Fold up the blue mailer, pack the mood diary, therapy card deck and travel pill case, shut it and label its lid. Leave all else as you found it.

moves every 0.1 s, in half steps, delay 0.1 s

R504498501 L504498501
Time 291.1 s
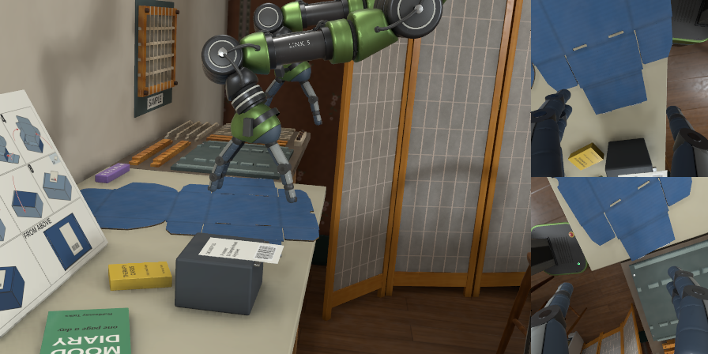C514 R518559646500600500408500539126t500425646i512574647m488574647e585477654 L497576531500600500592500461126t500575645i512426647m488426647e562493547

B500503506
B501512520
L501498498 B502523538
B502532552
B502536559
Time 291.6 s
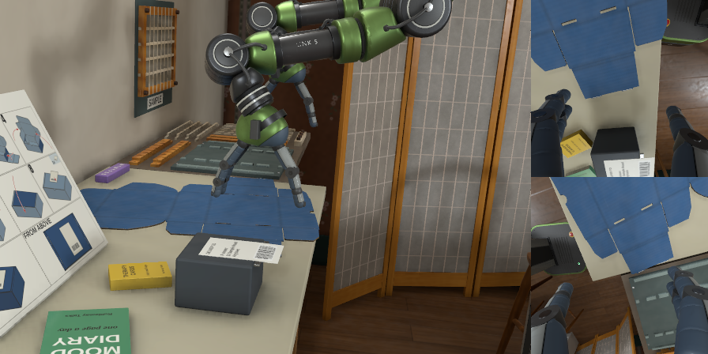C514 R511559627500600499405500530126t500425646i512574647m488574647e576477640 L500575510500600499595500470126t500575645i512426647m488426647e564493532

B502535558
B502529548
B501518531
hold
hold
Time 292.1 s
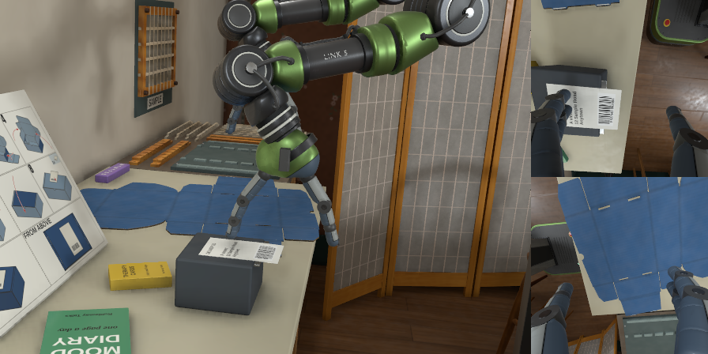C514 R502559592500600501401500516126t500425646i512574647m488574647e566477618 L508577475500600501599500484126t500575645i512426647m488426647e569493509

hold
hold
hold
hold
hold
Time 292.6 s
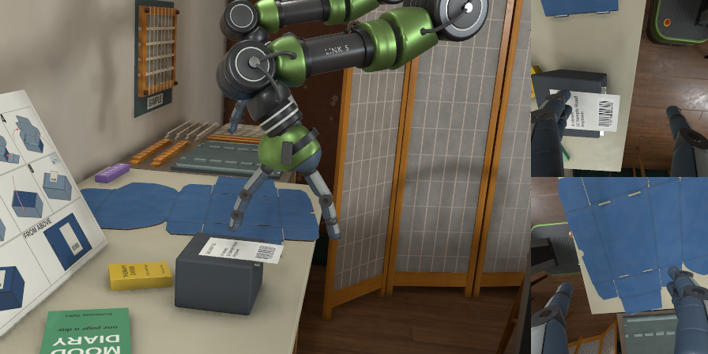C514 R502559595500600500401500516126t500425646i512574647m488574647e565477618 L508576478500600500599500484126t500575645i512426647m488426647e569493509

hold
hold
hold
hold
hold
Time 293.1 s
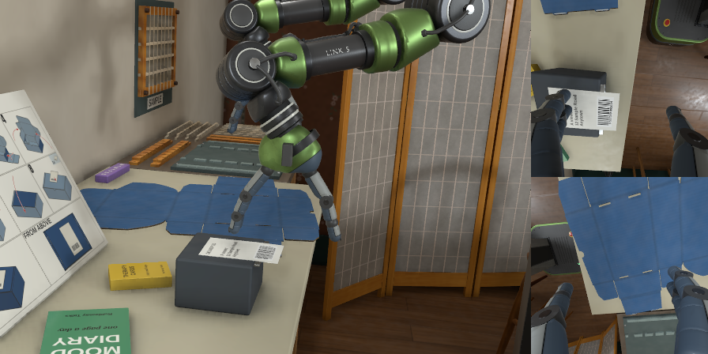C514 R502559595500600500401500516126t500425646i512574647m488574647e565477618 L509575478500600500599500484126t500575645i512426647m488426647e569493509

hold
Lt500501500i500499500m500499500
Lt500506497i500494497m500494497
Lt500516491i500484491m500484491
Lt500523484i500477485m500477485
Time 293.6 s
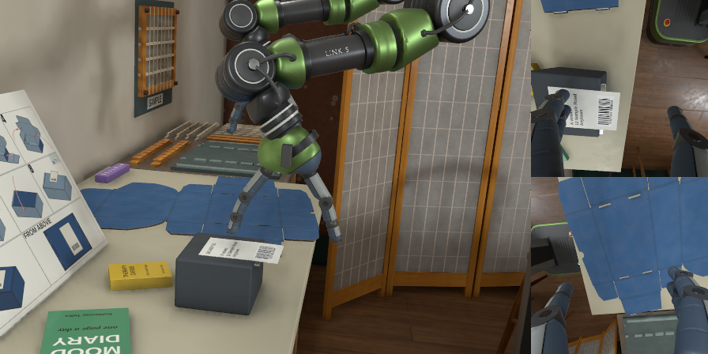C514 R502559594500600500401500516126t500425646i512574647m488574647e565477618 L509576477500600500599500484126t500578644i512423645m488423645e569493509

Lt500522484i500477485m500477485
R503498502 Li500484489m500484489
Li500492494m500492494
hold
hold
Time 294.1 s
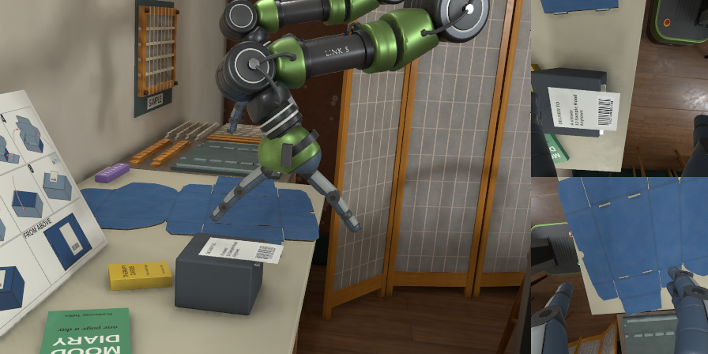C514 R502559595500600500401500516126t500425646i512574647m488574647e565477618 L509576478500600500599500484126t500603627i512398629m488398629e569493509

Rt500499500i500501500m500501500
Rt500493497i500507497m500507497
Rt500484491i500516491m500516491
Rt500477484i500524485m500524485
Rt500478484i500523484m500523484
hold
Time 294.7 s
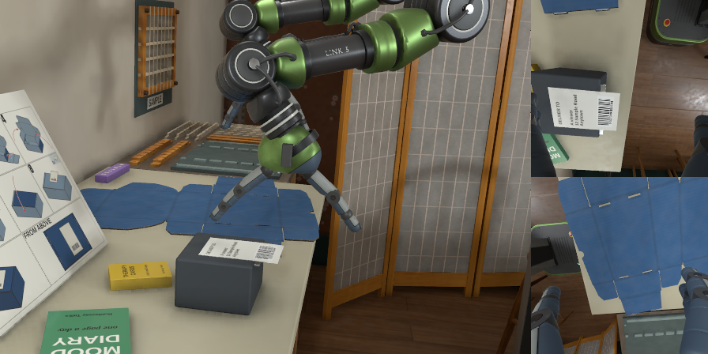C514 R502559595500600500401500516126t500404633i512595635m488595635e565477618 L509576478500600500599500484126t500603627i512397629m488397629e569493509

hold
hold
hold
R502500507496508518500 L503482502495506516500
R502500514494518533500 L506468502488514534500
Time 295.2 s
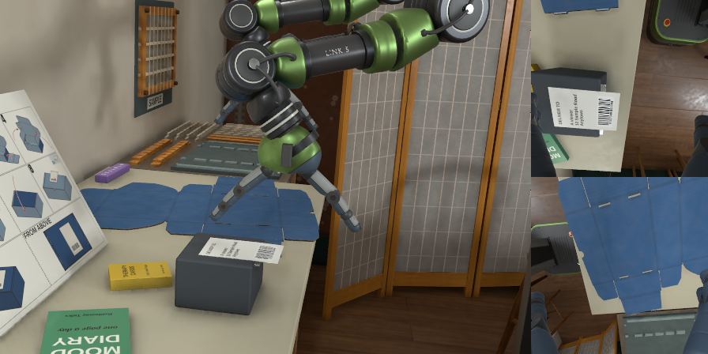C514 R502559595498600500401498517126t500397627i512602629m488602629e567478618 L508575478499600500599501483126t500603627i512397629m488397629e570494510

R500498526491528544500 L509452505483514548500
R489492550496540535500 L511438509480494551500
R472492575499550517500 L507430513482468552500
R448494602505558494500 L498438519490444548500
R433496618505562481500 L487452523499430543500
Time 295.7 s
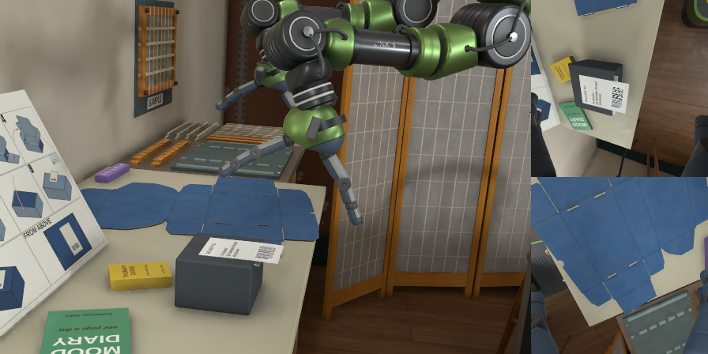C514 R499558604479598501411480540126t500397627i512602629m488602629e580490625 L509565479468594488594530486126t500603627i512397629m488397629e589502517

R427494628503568487500 L479466530509422537500
R432492632500576503500 L477474536515418530500
R438492634501580518500 L478478541520416523500
R442490635499582527500 L478480544524416514500
R441490634497582530500 L474482546525416507500
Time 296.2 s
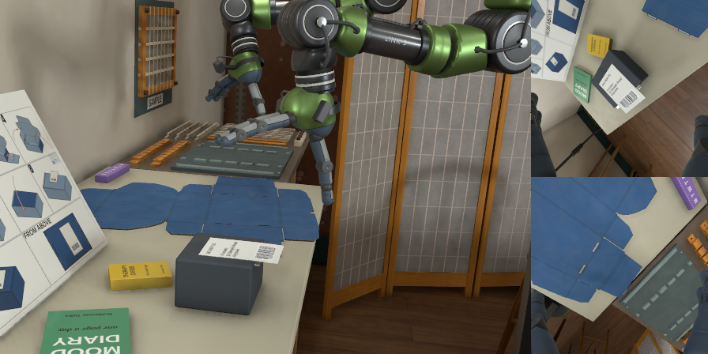C514 R483557633483598512447481583126t500397627i512602629m488602629e569482637 L503558486460587472574549546126t500603627i512397629m488397629e596504520

R439492633494582533500 L467484548527416498500
R435494632491580534500 L460486550524416489500
R438494624492574532500 L457486555521416483500
R458494586494552523500 L457486558512416481500
R480496545 L457484561505418487500
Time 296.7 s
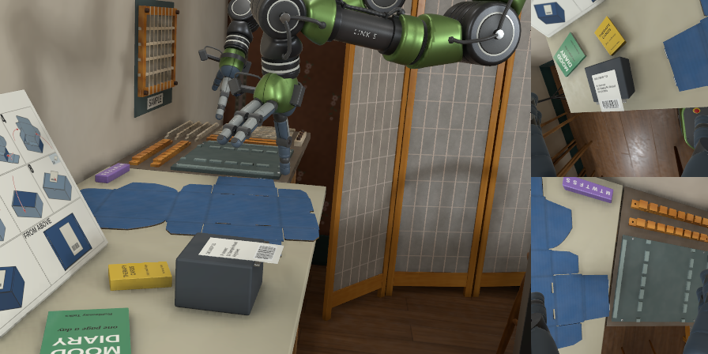C514 R471556659472594520503480598126t500397627i512602629m488602629e571483648 L496555496485593468535536586126t500603627i512397629m488397629e583500519

L462484562498418503500
L464484558491418518500
R503496500 L468486557487420530500
L467486555484420536500
L466486557484422540500
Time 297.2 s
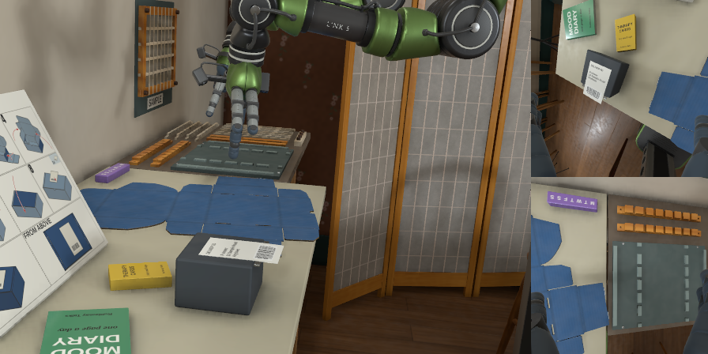C514 R470556661470593521507480598126t500397627i512602629m488602629e571483648 L488553508497591458478541589126t500603627i512397629m488397629e580500523

L466486552485428542500
L478490538489452530500
hold
hold
L503498500500498503500
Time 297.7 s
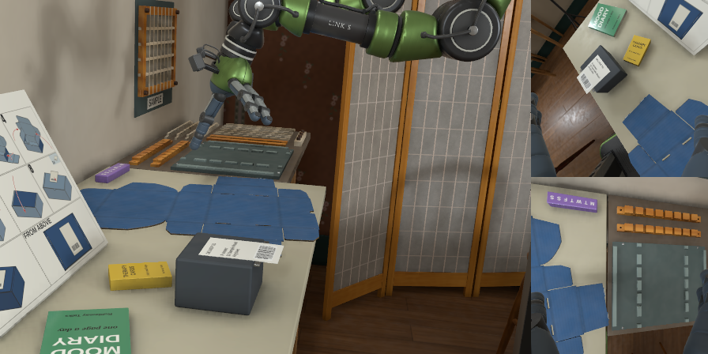C514 R470556661470593521507480598126t500397627i512602629m488602629e571483648 L484551515496587450444539573126t500603627i512397629m488397629e582501527

hold
hold
hold
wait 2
R506496499 L504498501
hold
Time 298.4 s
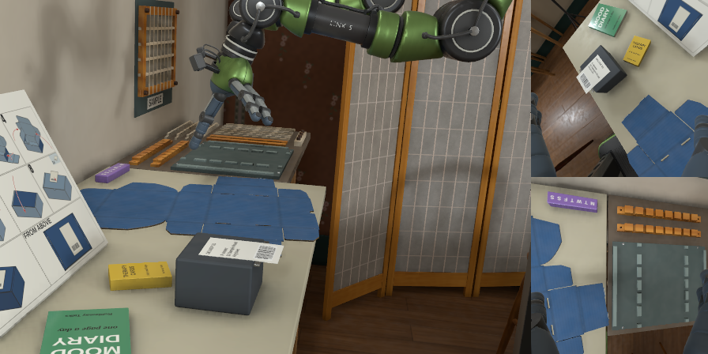C514 R470556661470593521507480598126t500397627i512602629m488602629e571483648 L484551515496587451443538573126t500603627i512397629m488397629e583501527

hold
L503498500
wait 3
R503506500e493504502 L503506500e494506501
R503520500e493516502 L503520500e494520501
R503538500e493532502 L503538500e494536501
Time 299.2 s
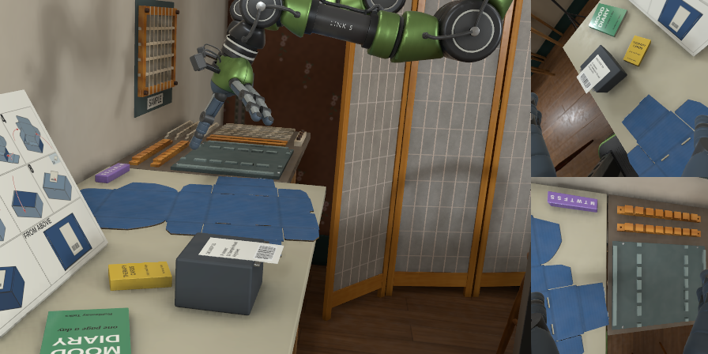C514 R470556661470593521507480598126t500397627i512602629m488602629e572484648 L484551515496587451443539573126t500603627i512397629m488397629e583502527

R503552500e493542502 L503554500e494546501
R502560501e493546502 L501560498e494550501
R502560501e493546502 L501562498e494552501
R503556500e493548502 L503556500e494552501
R503552500e494548501 L503554500e494552501
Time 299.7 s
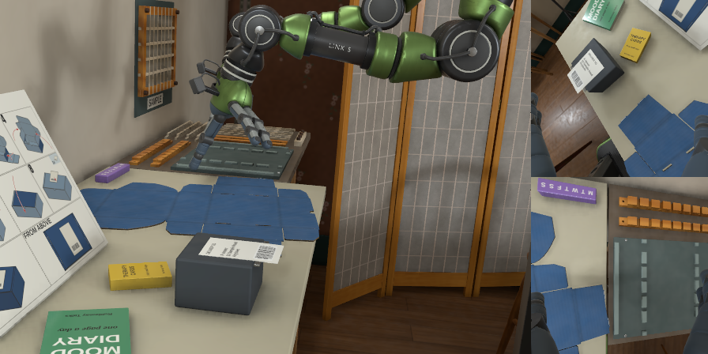C514 R470568661470593521507480598126t500397627i512602629m488602629e571494648 L484563515496587451443539573126t500603627i512397629m488397629e583512527

R503550500e494548501 L504550501e494552501
R503550500e494548501 L503550500e494552501
R503548500e494550501 L502548501e494552501
R503550500e494550501 L502552501e494552501
R503550500e496550502 L502552501e494552501
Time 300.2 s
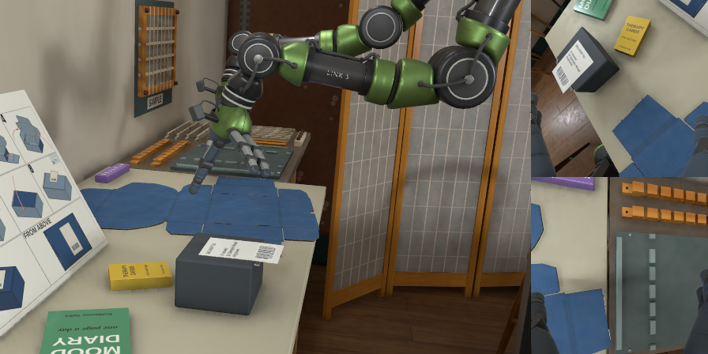C514 R470579661470593521507480598126t500397627i512602629m488602629e571505648 L484574515496587451443539573126t500603627i512397629m488397629e583523527

R503550500e494550501 L503550500e494552501
R503542500e497552500 L503542500e494552501
R503528500e497542500 L503528500e494542501
hold
hold
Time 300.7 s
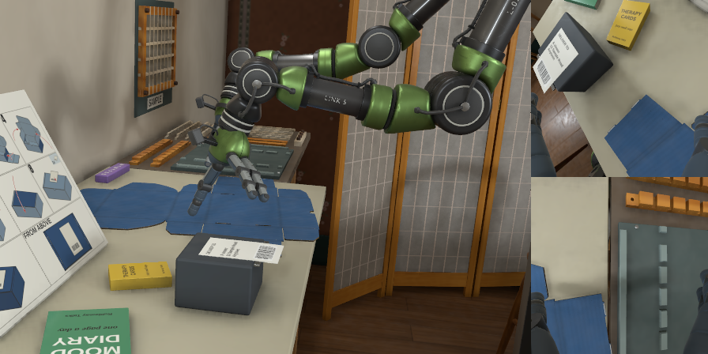C514 R470588661470593521507480598126t500397627i512602629m488602629e572516648 L484583515496587451443539573126t500603627i512397629m488397629e583533527

R503500500
hold
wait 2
R503516500 L503518500
R504534501 L504536501
R506548499 L506550499498500499500
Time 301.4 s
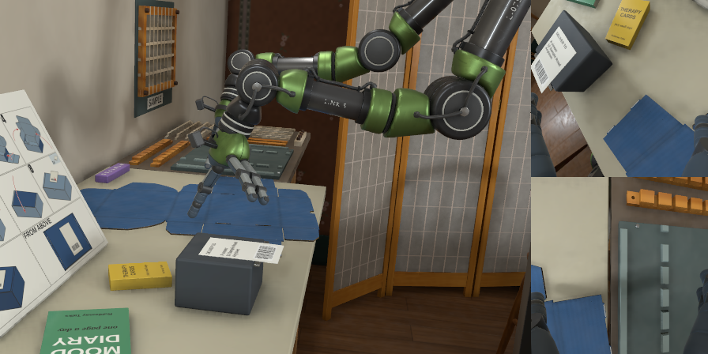C514 R470589661470593521507480598126t500397627i512602629m488602629e571515648 L484584515496587451443539573126t500603627i512397629m488397629e583533527

R506550499 L506552499
R506540499 L504542501
R506530499 L504530501
R504520501499500502500 L504522501
R504516501 L504518501
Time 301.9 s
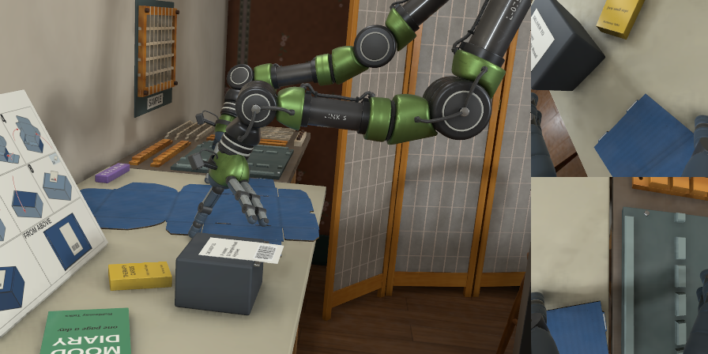C514 R471598661470593521507480598126t500397627i512602629m488602629e569513649 L485593515496586450443540572126t500603627i512397629m488397629e583533527

R506514499 L506516499
hold
hold
R504508498
R504508498504498498500t500502501
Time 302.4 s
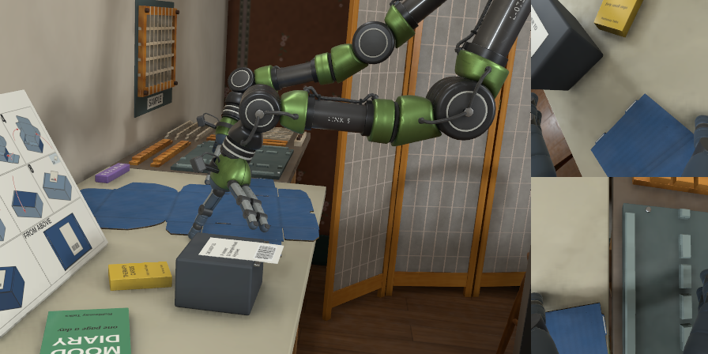C514 R471599661469593519507482598126t500396626i512602629m488602629e567511650 L485594515494587452442537573126t500603627i512397629m488397629e584533527

hold
hold
hold
R516502500 L511504509t500501500
R527498498 L519498515
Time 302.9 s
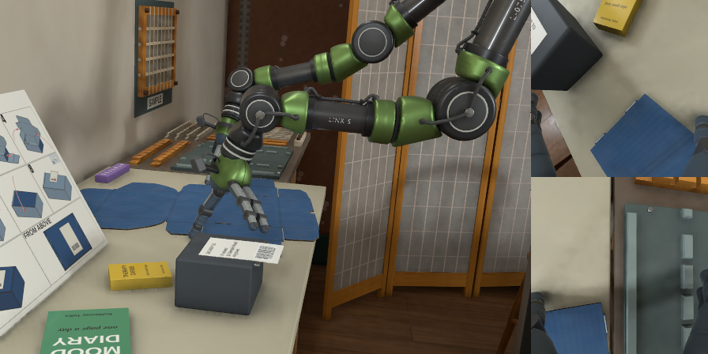C514 R471599661469593518507483598126t500398628i512602629m488602629e567512650 L485594515494588452442536573126t500603627i512397629m488397629e584534526

R542496498506502499500 L527498514495502493500
R552498498506504499500 L528496507495506496500
R562500498t500498498 L531498499495508496500t500499500
R569500496504506498500t500497497 L534500496497510498500
R578502495503508500500t500496497 L533500493498510496500t500498501
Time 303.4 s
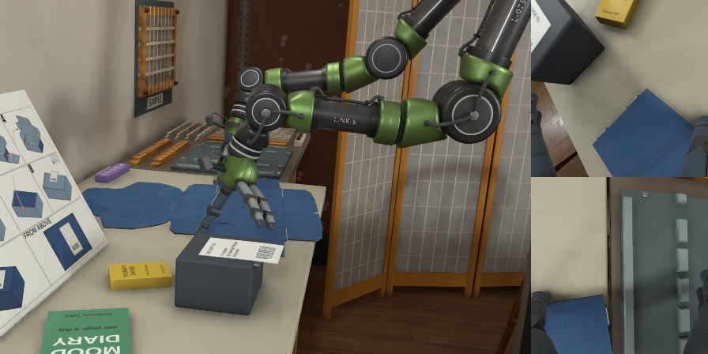C514 R478599661470593520509482598126t500400629i512602629m488602629e578521647 L488594517494587451444538574126t500604626i512397629m488397629e588535527

R581502495503508500500t500496496 L533500493500510497500
R583502494503508500500t500496496 L536502493500508497500
R582500496501508498500 L536502493497510498500
R583502494501508498500t500496496 L538502494497510498500t500501498
R583502494501508498500 L538502494497510498500
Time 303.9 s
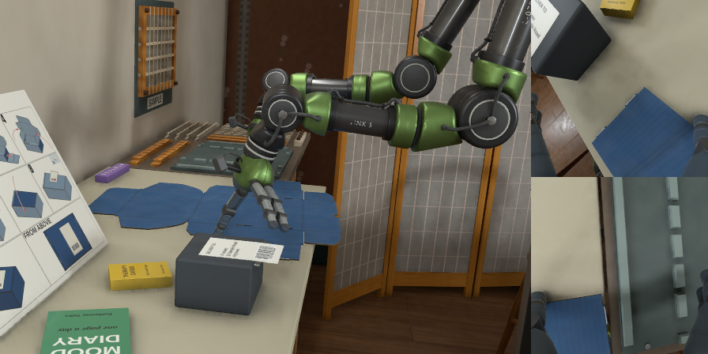C514 R495599659471593522515482597126t500399628i512602629m488602629e599532643 L495594515491587452450538578126t500601628i512397629m488397629e597537526

R583502494503508500500t500495495 L538502494498510499500t500502498
R582502496503510500500t500495495 L538504494497510498500t500505496
R581502497t500494495 L544504496497508498500t500506495
R579502503501506498500 L549502503497506498500t500505495
R570502522 L551502522t500504496
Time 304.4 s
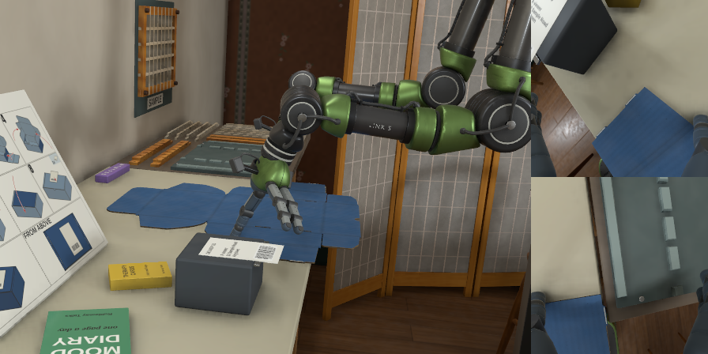C514 R511599658472593524521481596126t500395625i512602629m488602629e615537639 L503594514488587452454538580126t500602627i512397629m488397629e605538526

R558500540 L549502541
R540498552t500501500 L540502552
R529498551t500503502 L532502553t500505495
R521500544t500503503 L524502547
R517500536t500501500 L519504538t500505495
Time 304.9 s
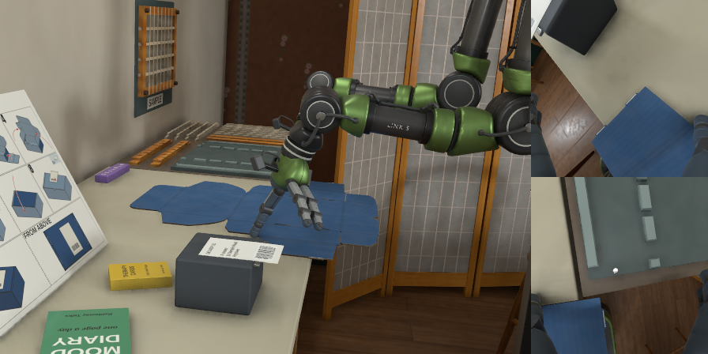C514 R521599666473593524522481596126t500397627i512602629m488602629e620538639 L511594522488587452455538581126t500602628i512397629m488397629e612538526

L514504524
R507500511t500501501 Lt500506495
L506502505
Rt500497498
L502500501
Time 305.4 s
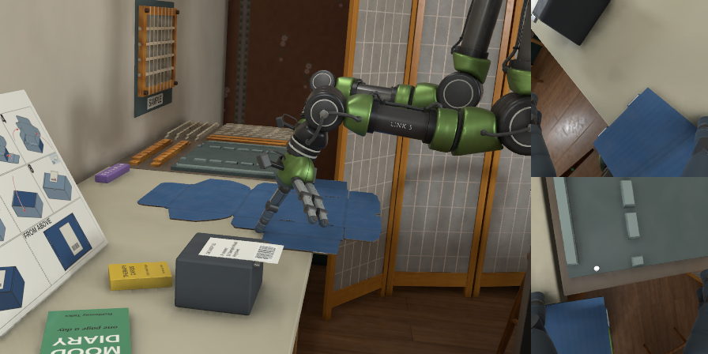C514 R523599670473593524522481596126t500397627i512602629m488602629e621538639 L513594526488587452455538581126t500606624i512397629m488397629e613538526

Rt500499499 Lt500501499
R498496499503500500500 L502492501t500500499
R496488499504500498500 L502478501t500499500
R492480501504502498500 L506464518502504501500
R488476503504502498500t500501500 L517458546508510509500t500500499
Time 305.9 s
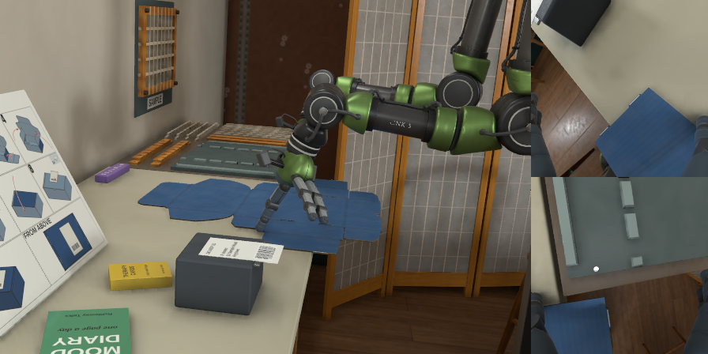C514 R522598670474593525522480596126t500396626i512602629m488602629e621538639 L513592526488587452455539581126t500603627i512397629m488397629e613538526

R486478505504502498500 L531468580512516514500t500501499
R485484506504502498500 L541488606514520518500
R484488508504502498500t500498498 L545504621515520520500
R481494508504502498500 L546514630515520520500
R480496510504502498500 L544518631515518520500
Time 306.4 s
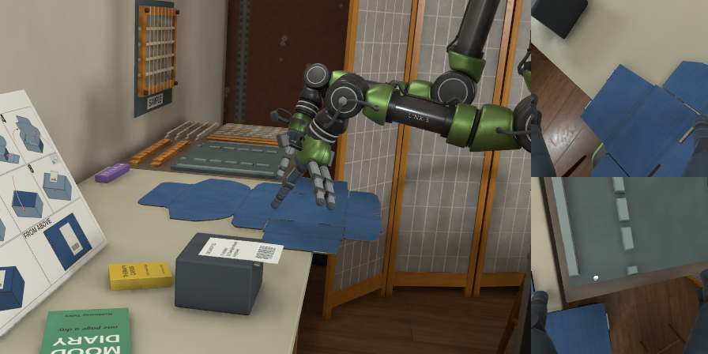C514 R519594672476593528523477595126t500400629i512602629m488602629e616537641 L520589548472588462462526589126t500601628i512397629m488397629e623538522

R478498508502502497500 L545518634515520520500
R480498510502502497500 L545518634518520519500
R481496508504502498500 L545518634518520519500
R485498506504502498500 L541526629518518519500
L536540622516518518500
